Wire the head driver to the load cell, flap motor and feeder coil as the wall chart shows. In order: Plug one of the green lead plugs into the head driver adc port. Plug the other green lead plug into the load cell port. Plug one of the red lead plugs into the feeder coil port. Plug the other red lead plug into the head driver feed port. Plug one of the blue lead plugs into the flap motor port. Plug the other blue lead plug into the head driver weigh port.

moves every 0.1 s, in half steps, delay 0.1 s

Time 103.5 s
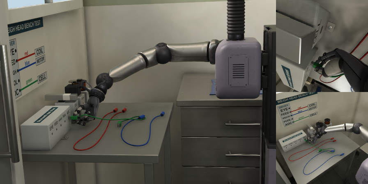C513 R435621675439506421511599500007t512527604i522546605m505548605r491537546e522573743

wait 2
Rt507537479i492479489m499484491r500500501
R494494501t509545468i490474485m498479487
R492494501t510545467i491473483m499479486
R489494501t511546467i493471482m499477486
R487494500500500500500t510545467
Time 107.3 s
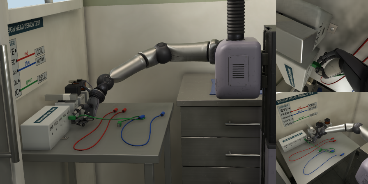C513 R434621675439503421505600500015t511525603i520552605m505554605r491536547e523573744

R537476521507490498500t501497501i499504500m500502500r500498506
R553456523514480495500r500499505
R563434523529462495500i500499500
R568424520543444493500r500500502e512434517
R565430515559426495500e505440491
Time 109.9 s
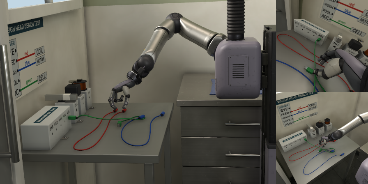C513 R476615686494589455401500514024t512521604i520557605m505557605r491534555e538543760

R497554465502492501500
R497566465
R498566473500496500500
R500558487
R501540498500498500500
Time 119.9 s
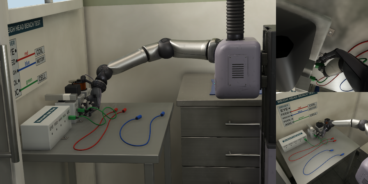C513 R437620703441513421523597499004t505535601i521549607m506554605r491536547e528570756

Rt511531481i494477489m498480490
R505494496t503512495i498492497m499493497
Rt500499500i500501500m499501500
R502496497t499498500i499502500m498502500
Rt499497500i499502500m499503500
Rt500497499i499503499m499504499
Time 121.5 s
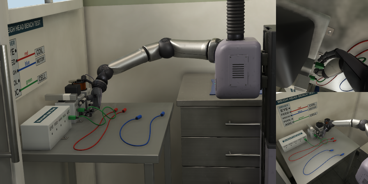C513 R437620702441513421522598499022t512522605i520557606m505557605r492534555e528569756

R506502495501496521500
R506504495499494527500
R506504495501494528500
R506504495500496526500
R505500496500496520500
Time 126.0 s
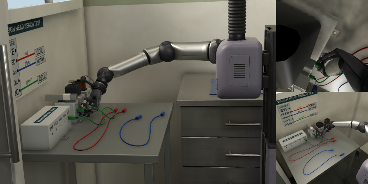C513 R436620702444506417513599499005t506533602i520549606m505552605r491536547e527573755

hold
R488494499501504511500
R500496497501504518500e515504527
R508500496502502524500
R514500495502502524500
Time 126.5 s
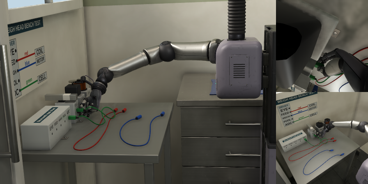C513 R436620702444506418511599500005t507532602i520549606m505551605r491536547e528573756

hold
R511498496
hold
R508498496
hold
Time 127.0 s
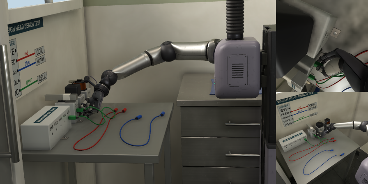C513 R437620702442500418501600500006t510531603i521549606m505550605r491536547e530574761

hold
Rt504526488i497485494m499486494
R508498499t499500500i500499500m500499500
Rt500499500i499501500m500501500
R507498501t500498499i499502499m500503499
R504498501t500498499i499503499m500503499
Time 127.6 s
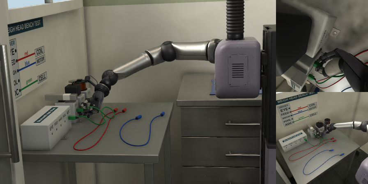C513 R437620702442500418500600500010t511529604i522552607m506552606r491536547e531574761

R505498504t500492500i500507499m500507499r500499502
R508500509t501491501i499509499m500507500r500499504
R519496515i499505500m500504500r500499504
R535482520r500499505
R551460522i500499500r500499504
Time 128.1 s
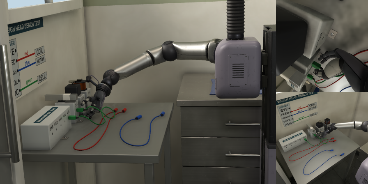C513 R439620704442500418500600500028t512520604i520560605m506560605r492535551e532574762

R569432518508500496500r500499503
R585410511516498489500t501500500r500500502
R598404498534498476500e549360518
R607410489551498464500e544340486
R605424488563500455500
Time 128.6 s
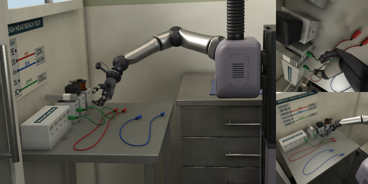C513 R453607706444511418506599509028t513519604i520559605m506560605r492534555e540559770

R598436488568502454500
R580452491562502459500
R561464494550502468500
R538478497532502479500
hold
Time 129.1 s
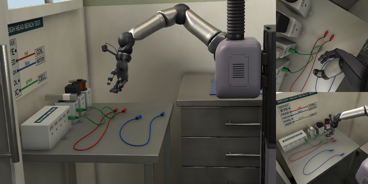C513 R469598705452554431531584545028t513519604i520559605m506560605r492534555e545533761

hold
R502496497
hold
hold
hold
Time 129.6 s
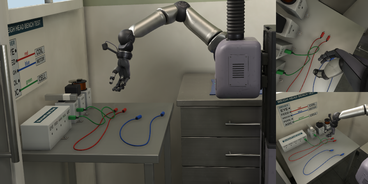C513 R471598705453559434534581548028t513519604i520559605m506560605r492534555e545530758

hold
R501490498e500494503
R501474498e500478503
R501452498e500460503
R501436498e502446501
R501430498e503440500
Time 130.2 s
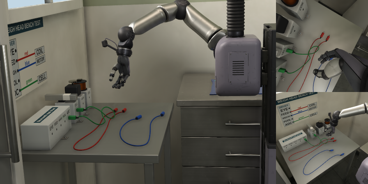C513 R471593705454559434534581548028t513519604i520559605m506560605r492534555e545528758

R501434498e501440498
R501438498e500442500
R501446498e497444500
R501460496e494452501
hold
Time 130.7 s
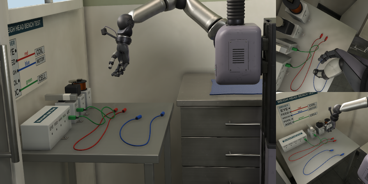C513 R471581705453559434534581548028t513519604i520559605m506560605r492534555e545517758

hold
R501496498
hold
hold
B501503503
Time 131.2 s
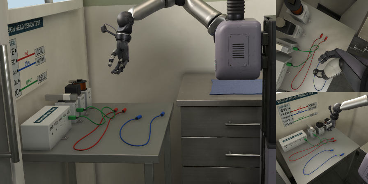C513 R471580705453559434534581548028t513519604i520559605m506560605r492534555e545513758

B505512512
B511525526
B517539540
B522550551
B524556558
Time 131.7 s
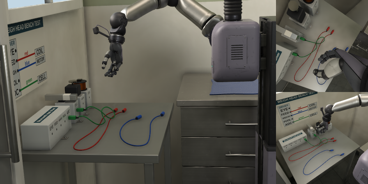C513 R463579684459558430529581550028t513519604i520559605m506560605r492534555e535513746

B524558560
B523555557
B520548550
B516537540
B510524526
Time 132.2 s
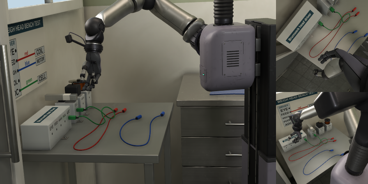C513 R451580633472559424520581556028t513519604i520559605m506560605r492534555e509513705

hold
hold
hold
hold
hold
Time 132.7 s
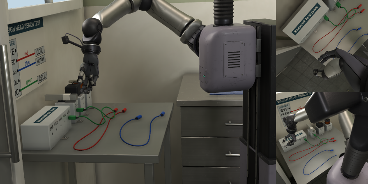C513 R451579623476558423517581556028t513519604i520559605m506560605r492534555e505513696

hold
hold
hold
hold
hold
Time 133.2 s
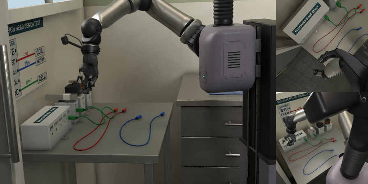C513 R450579622476559423518581556028t513519604i520559605m506560605r492534555e505513696

hold
R504502508503504500500
R507506523506510499500e514482498
R513514545512520497500e526466492
R518522565516530495500e538450484
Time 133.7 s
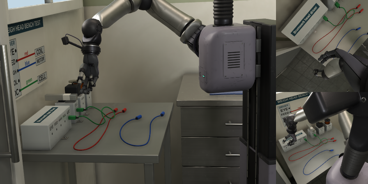C513 R450580624474560424519580557028t513519604i520559605m506560605r492534555e505512696

R520528582522536492500e542444475
R520530592525542491500e544442466
R521532600527544488500e540446458
R520534604528548486500e536452450
R522536608527550485500e531460440
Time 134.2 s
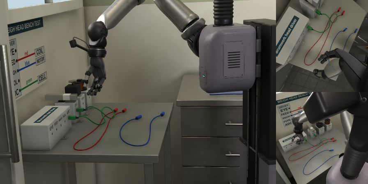C513 R454586641461571442538570560028t513519604i520559605m506560605r492534555e513503691

R521538613526552482500e523470432
R523540617526554480500e514480427
R523542621526556477500e500492424
R523542627525558474500e485506428
R522544631522560472500e470522431
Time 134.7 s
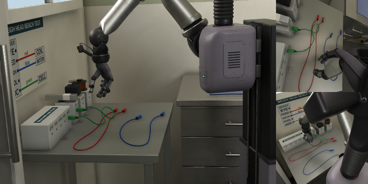C513 R458595664456584469566554553028t513519604i520559605m506560605r492534555e517497680

R522546638522562469500e455540437
R523548644519564466500e440560443
R522548648517566465500e428574472
R522548651514566463500e423584514
R522548654511566463500e422594548
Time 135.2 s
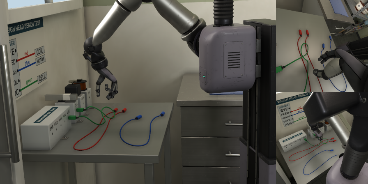C513 R462604692469595497592531524028t513519604i520559605m506560605r492534555e508504669

R523548660509564462500e426606572
R524544658505562464500e437612588
R522540648503556467500e452614602
R520530622501546473500
R517522592500534480500
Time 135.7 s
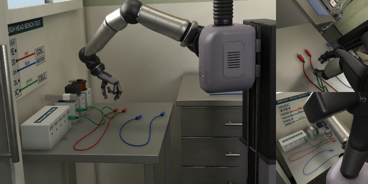C513 R466613719492599508599509489028t513519604i520559605m506560605r492534555e495524681

R513512555
R509504527501510496500
R505500509501504498500
hold
R501498498
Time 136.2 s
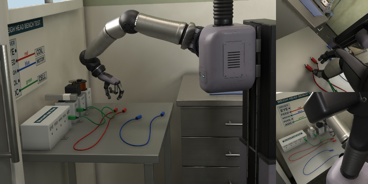C513 R468616731502600508596500474028t513519604i520559605m506560605r492534555e493534691

hold
R501500498t500502500i500498500m500497500
R501514498500498500500t501511498i499495499m499495499r500500499
R501530498500494500500t500502500i500498500m500498500r500500501
R503548500500492500500t501512497i499494499m500494498r500500499
R503560500503492500500t499496501i500501501m500501501r500500501
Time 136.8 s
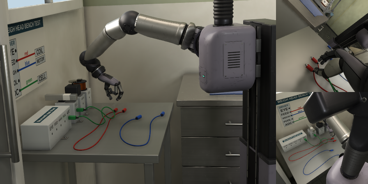C513 R468617731503600509597500474018t513525603i520556605m505556605r492534555e492535692

R503560500503494500500m500502501
R504554498
R504540498
R504526498
R501514498
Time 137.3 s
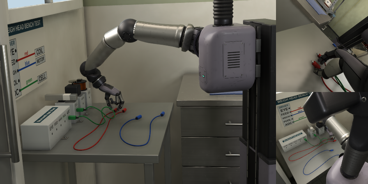C513 R469628731503599510598499478022t512522604i520557606m505557605r492534556e491543692

hold
hold
hold
Rt500504500i500495499m500496500
R498502499t500505500i500494499
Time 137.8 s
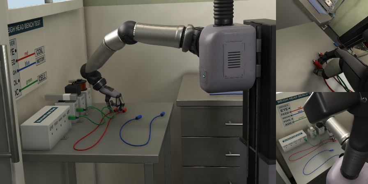C513 R469630731503599510598500478023t512521604i520557606m505557605r492534556e491544692

Rt500505500i500495500m500496500
Rt500504500i500496500m500496500
R500500500t500504500i500496500m500496501
Rt500502500i501500500m500496501
Rt500501500i500499500m500500501
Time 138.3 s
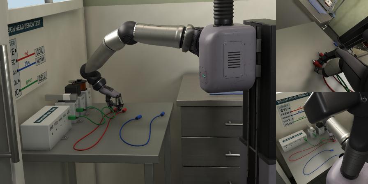C513 R468630731503599510598500478012t512526605i520550605m506551605r492534556e491544692

R500500500t501510497i499495499m500497499r500500499
R500494500t502520492i498490496m499493496r500500497
R501482498500498500500t503526489i498487495m499490495
R501454498500494503500t503524490m499490495
R502426497501486506500i497487495m499489495r500500498
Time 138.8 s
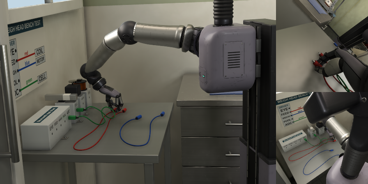C513 R468629732503600510598500478008t512529604i520549605m505550605r492534553e491544692

R503398500501472508500r500500498
R505382504500456513500r500500498
R505392514501436518500
R506414522499422524500m501490495r500500498
R506442532496412525500e551402489
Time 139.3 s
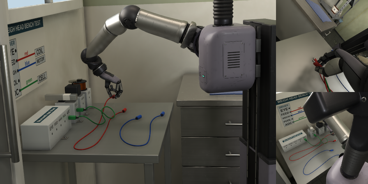C513 R468612732494599509600506498008t512529604i519549605m504549605r492534551e494527686

R505464536492406527500
R503480542489404524500r500501498
R501490544486404525500
R499498544484404523500
R497504543481404521500
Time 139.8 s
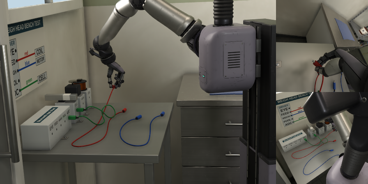C513 R468605739476597495581523553008t512529604i519549605m506549605r492535548e504511688

R491516544478404518500r500501499
R485528542478406516500
R475554536477416513500
R466572527483432509500e521568610
R467572517488452506500e505572582
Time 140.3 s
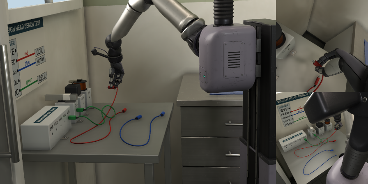C513 R466608747477591465533541585008t512529604i519549605m506549605r492536547e514509707

R473558509492470504500
R485536503
hold
hold
hold
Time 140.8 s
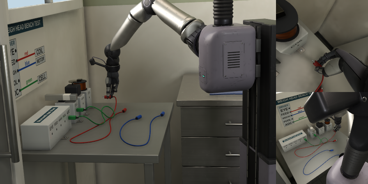C513 R461619749483588455513547587008t512529604i519549605m506549605r492536547e515519718

hold
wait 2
R489498501
R475498503500502503500
R457498507
R447498507501504506500
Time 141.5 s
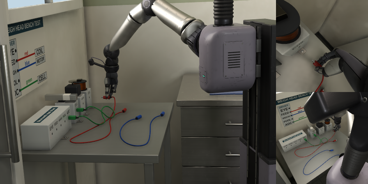C513 R459619749483588455512547587008t512529604i519549605m506549605r492536547e514520718

R447498507
R455498506501504506500
R472498504
R486496502
hold
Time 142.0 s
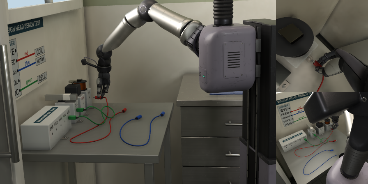C513 R450619751479587456513547587008t512529604i519549605m506549605r492536547e510525718

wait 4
R500498497
R498498499
hold
hold
hold
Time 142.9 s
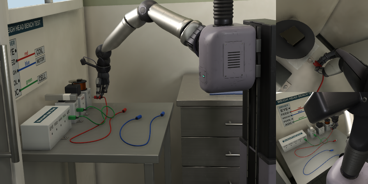C513 R450619751479587456513547587008t512529604i519549605m506549605r492536547e510526718

R496498499
R490498500
R484498501
R483498499
R483496499501502498500
R486496499
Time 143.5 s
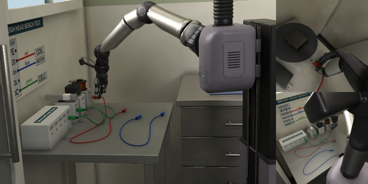C513 R447619751479587456513547587008t512529604i519549605m506549605r492536547e509528718

R486496499500504497500
R487498497
hold
R492496497500502500500i499488495m499489494
hold
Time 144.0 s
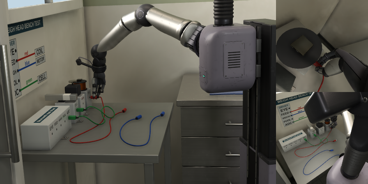C513 R445619752480588456516547587008t512529604i519549605m506549605r492536547e507530717

hold
hold
R492498497t506534481i497483492m498484491
Rt507539476i496480490m498481489
R488498496500502500500t508540475i496479489m498480488
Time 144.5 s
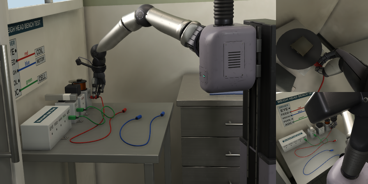C513 R445619752480588456516547587008t512529604i520549605m506549604r492536547e507530717

R485498493501504498500
R482496494501506498500
R479496491500506497500
R475494490498506499500
R473494489498506499500
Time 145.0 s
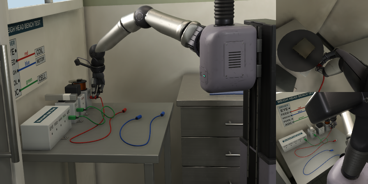C513 R444619752480588457520546586007t511530604i520549605m506550604r492536547e505532716

R471494488500506500500
R471492488500506500500
hold
Rt509539474i496477489m498479488
R474494488500500503500
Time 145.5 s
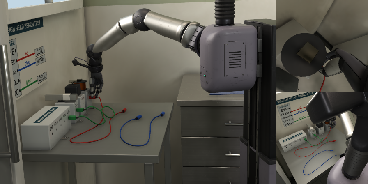C513 R443619751481588457525546585007t509531603i520549605m506551605r492536547e503535714

hold
hold
hold
R488496493499492507500
R500496497501486511500
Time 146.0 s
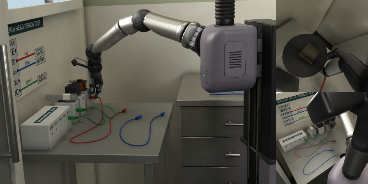C513 R443619751481589458526546585006t508532603i519550606m505552605r492536547e503535714

R508498499500482513500
R513500500501482511500
R510500500501486508500
R508498499
hold
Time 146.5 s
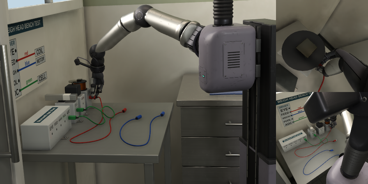C513 R444619752479588456514547587007t511531603i520550606m506551605r492536547e506531716

hold
hold
Rt506538474m498480488
Rt503531483i497482492m498484492
R506498499t501511496i499494498m499494498
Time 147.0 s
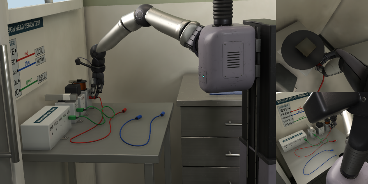C513 R444619752479588456513547587007t512531603i520550606m506551605r492536547e507530717

Rt500499500i499501500m502500500
R504496501t500498500i499502500m504502500
Rt500498500i499503500m502503500
R502494501t500497500i500504500m501504500
R502492501t500491500i500508500m500507500r500499504
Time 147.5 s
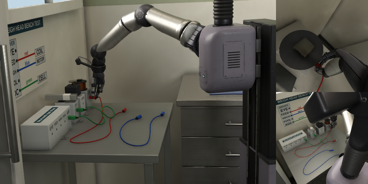C513 R444619752479588456513547587013t512527604i520553606m506553606r492536547e507530717

R506486505i500506499m499505499r500498505
R515476507500502500500t500495500r500498506
R532456507503510500500i500501500r500499504
R550440504507524498500r500500503
R568438487513550493500r500500502e517414452
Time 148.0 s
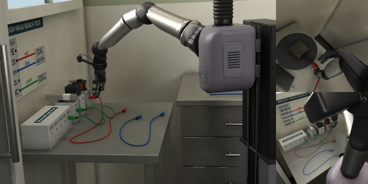C513 R447615753479588457515546587028t512519604i520560605m505559605r492534554e508528717

R582446470520578488500
R581464454523598483500
R577478443524608478500
R567492436524612476500
R561502434519612472500e449516405
